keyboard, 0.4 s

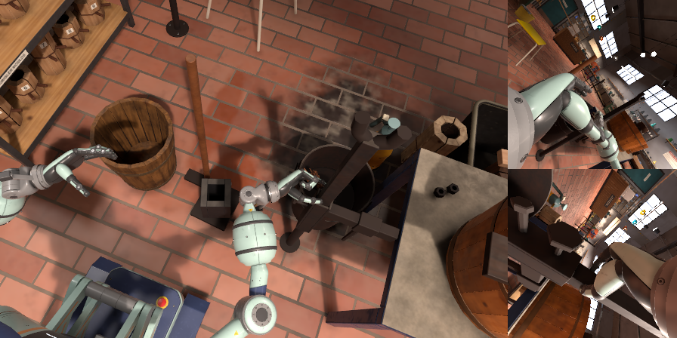R 270 999 353, 93 -2 -38, 38 1 93, 21, tips 23 24 124, 18 74 126, 6 45 63, -10 43 55. L -340 870 348, 92 -8 -37, -37 3 -93, 96, tips 15 12 123, 21 -106 124, 4 -106 125, -13 -107 122. Camera 1719, 6 92 39, 100 -7 0

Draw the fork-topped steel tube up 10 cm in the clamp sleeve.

R> f1 w1 z5 thumb 0 -6 0 index 1 6 0 middle 0 0 1
